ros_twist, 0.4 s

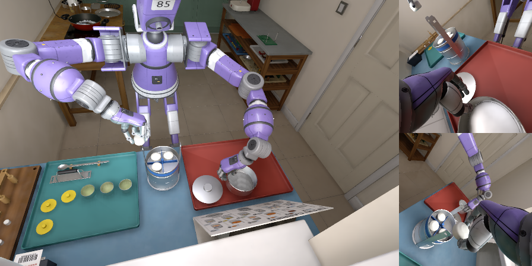R 473 -100 293, 27 9 -96, -3 100 8, 19, tips 15 23 124, 15 70 125, 7 45 62, -10 43 55. L 553 267 93, 4 17 -98, 20 96 18, 22, tips 15 -28 124, 21 -66 125, 4 -65 125, -12 -66 122. Base. Camera 990 -51 879, -65 22 -73, 22 97 10

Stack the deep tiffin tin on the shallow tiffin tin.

right_twist: {linear: {x: 0.033, y: 0.108, z: -0.065}, angular: {x: -0.01, y: -0.01, z: 0.71}}
right_gripper: {position: 0.004}
right_thumb: {thumb_x: 0.000, thumb_y: 0.000, thumb_z: 0.000}
right_index: {index_x: 0.000, index_y: 0.000, index_z: 0.000}
right_middle: {middle_x: 0.000, middle_y: 0.000, middle_z: 0.000}
right_ring: {ring_x: 0.000, ring_y: 0.000, ring_z: 0.000}
left_twist: {linear: {x: 0.000, y: 0.000, z: 0.000}, angular: {x: 0.00, y: 0.00, z: 0.00}}
left_gripper: {position: 0.022}
left_thumb: {thumb_x: 0.000, thumb_y: 0.000, thumb_z: 0.000}
left_index: {index_x: 0.000, index_y: 0.000, index_z: 0.000}
left_middle: {middle_x: 0.000, middle_y: 0.000, middle_z: 0.000}
left_ring: {ring_x: 0.000, ring_y: 0.000, ring_z: 0.000}
cmd_vel: {linear: {x: 0.000, y: 0.000}, angular: {z: 0.000}}
